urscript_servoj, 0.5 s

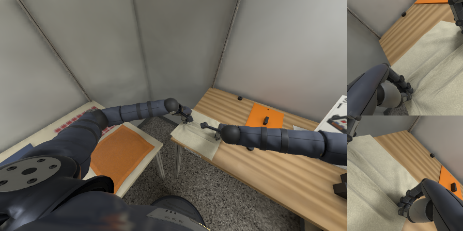R joints 86 30 -114 111 37 -72 104, 514 -87 16, 0 0 -100, 100 -9 0, 0, tips 15 40 126, 24 51 126, 7 51 126, -10 40 61, -21 40 55. L joints 54 39 -70 101 40 -61 39, 565 112 16, 1 0 -100, -92 40 -1, 0, tips 14 -40 125, 24 -47 125, 6 -52 126, -10 -40 61, -21 -40 55. Torso joints 714. Base. Head 20 49. Camera 122 27 573, 62 23 -75, 34 -94 0
servoj([1.4928, 0.5227, -1.9834, 1.9398, 0.6463, -1.2613, 1.8162]) # right
rq_move(255) # right
set_thumb([0.015, 0.040, 0.126]) # right
set_index([0.024, 0.051, 0.126]) # right
set_middle([0.007, 0.051, 0.126]) # right
set_ring([-0.010, 0.040, 0.061]) # right
set_little([-0.021, 0.040, 0.055]) # right
servoj([0.9431, 0.6827, -1.2218, 1.7684, 0.6987, -1.0567, 0.6848]) # left
rq_move(255) # left
set_thumb([0.014, -0.040, 0.125]) # left
set_index([0.024, -0.047, 0.125]) # left
set_middle([0.006, -0.052, 0.126]) # left
set_ring([-0.010, -0.040, 0.061]) # left
set_little([-0.021, -0.040, 0.055]) # left
set_torso([0.714])
set_base([0.000, 0.000, 0.0000])
set_head([0.3499, 0.8483])

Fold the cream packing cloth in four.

servoj([1.5079, 0.5314, -1.9728, 1.9553, 0.6664, -1.2719, 1.8052]) # right
set_thumb([0.016, 0.054, 0.121]) # right
set_index([0.023, 0.045, 0.124]) # right
set_middle([0.006, 0.043, 0.122]) # right
set_ring([-0.010, 0.041, 0.057]) # right
set_little([-0.021, 0.041, 0.051]) # right
servoj([0.9568, 0.6884, -1.2141, 1.7829, 0.7152, -1.0783, 0.6823]) # left
set_thumb([0.016, -0.053, 0.121]) # left
set_index([0.022, -0.042, 0.122]) # left
set_middle([0.005, -0.045, 0.122]) # left
set_ring([-0.011, -0.041, 0.057]) # left
set_little([-0.021, -0.041, 0.052]) # left
set_base([0.000, 0.000, 0.0005])
